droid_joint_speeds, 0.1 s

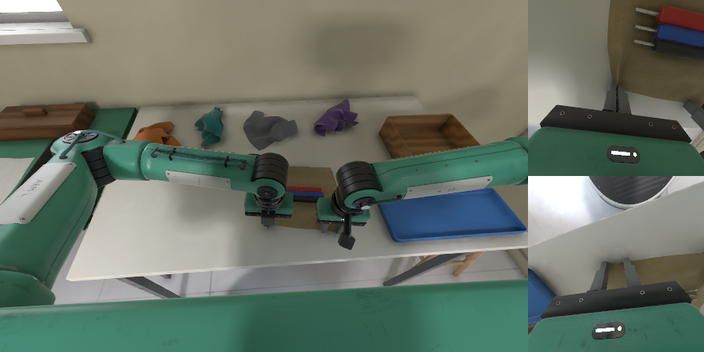R joints 85 52 -110 137 -111 76 -85, 362 -197 13, 1 0 -100, 11 99 0, 29. L joints 73 15 -94 116 71 -90 95, 390 -29 13, 0 0 -100, -11 -99 0, 2. Torso joints 568. Head -3 53. Camera 128 -5 571, 60 -3 -80, -5 -100 0

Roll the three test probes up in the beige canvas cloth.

[0.00, -0.06, 0.02, -0.05, 0.08, 0.02, -0.01, 0.83, 0.00, 0.00, 0.00, 0.00, 0.00, 0.00, 0.00, 0.95, -0.001, 0.00, 0.00]
